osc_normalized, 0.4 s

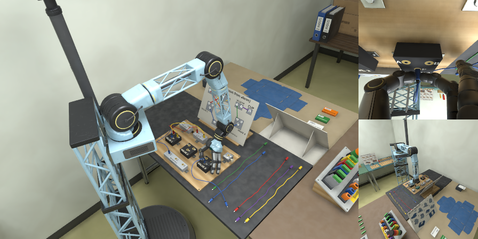R 464 64 60, -63 -23 -74, 34 -94 0, 6, tips 0 -17 157, 30 99 175, 0 12 159, -30 96 175. Camera 99 -960 1393, 17 74 -66, 94 -32 -11

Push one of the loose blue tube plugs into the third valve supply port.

[0.003, 0.001, 0.006, 0.000, 0.000, 0.000, 0.93, 0.000, -0.082, 0.041, 0.000, 0.000, 0.000, 0.000, 0.116, 0.069, 0.000, -0.008, 0.006]
